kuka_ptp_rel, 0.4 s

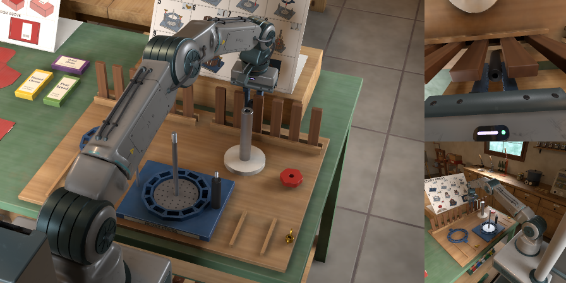R joints 4 66 -14 49 15 66 -17, 746 -120 83, 0 0 -100, 0 100 0, 20. Torso joints 545. Base. Camera -614 -482 1186, 71 25 -66, 33 -94 1

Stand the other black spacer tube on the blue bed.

PTP_REL {A1 -0.32, A2 -5.31, A3 -0.20, A4 0.65, A5 -1.09, A6 3.40, A7 -0.50}
GRIP(11.9)
